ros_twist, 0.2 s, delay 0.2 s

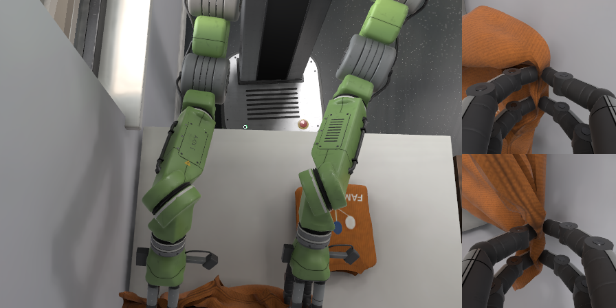R 780 -351 358, 70 -17 -69, 70 0 71, 0, tips 17 -6 147, 18 11 148, -18 6 148, -18 -9 148. L 799 -91 359, 81 -14 -57, 57 1 82, 0, tips 18 9 146, 18 -7 146, -18 -8 147, -18 7 147. Base. Camera 705 -216 1203, -25 1 -97, 5 100 0

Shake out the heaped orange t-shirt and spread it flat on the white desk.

right_twist: {linear: {x: -0.152, y: 0.011, z: -0.131}, angular: {x: 0.05, y: 0.21, z: 0.00}}
right_gripper: {position: 0.000}
right_thumb: {thumb_x: 0.000, thumb_y: 0.000, thumb_z: 0.000}
right_index: {index_x: 0.000, index_y: 0.000, index_z: 0.000}
right_middle: {middle_x: 0.000, middle_y: 0.000, middle_z: 0.000}
right_ring: {ring_x: 0.000, ring_y: 0.000, ring_z: 0.000}
left_twist: {linear: {x: -0.156, y: 0.011, z: -0.130}, angular: {x: 0.04, y: 0.25, z: 0.00}}
left_gripper: {position: 0.000}
left_thumb: {thumb_x: 0.000, thumb_y: 0.000, thumb_z: 0.000}
left_index: {index_x: 0.000, index_y: 0.000, index_z: 0.000}
left_middle: {middle_x: 0.000, middle_y: 0.000, middle_z: 0.000}
left_ring: {ring_x: 0.000, ring_y: 0.000, ring_z: 0.000}
cmd_vel: {linear: {x: 0.000, y: 0.000}, angular: {z: 0.00}}
